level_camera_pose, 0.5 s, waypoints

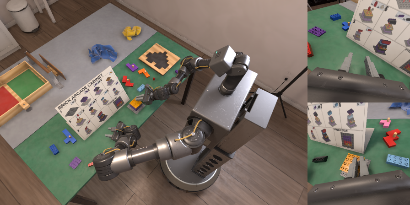R -77 1223 722, -81 57 15, 18 0 98, 8. L -248 1214 467, -78 57 24, 29 0 96, 37. Base. Camera 1297, 2 87 49, 100 -3 0
R481806431419557515518500598008 L438803367422557524529500596037 B500500500

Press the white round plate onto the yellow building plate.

R481806431419557515518500598023 B500500501
